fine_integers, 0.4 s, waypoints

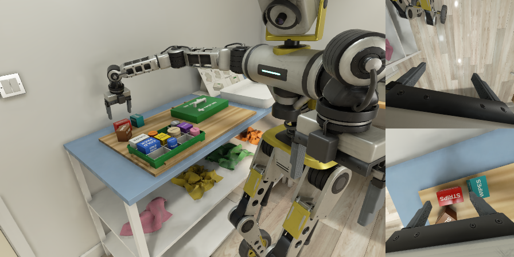R 498 -599 116, 6 -23 -97, -96 -28 0, 91. L 305 343 247, 0 0 -100, 0 100 0, 110. Base. Camera 606 518 519, -36 -82 -44, -90 44 -9
49761,-59941,11573,23825,-17923,2857,9074,30476,34273,24673,-13,31407,3,11000,0,0,0

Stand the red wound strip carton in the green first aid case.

49919,-59919,6640,23802,-17893,2908,9074,30486,34293,24668,-16,31413,4,11000,-25,-2,-1
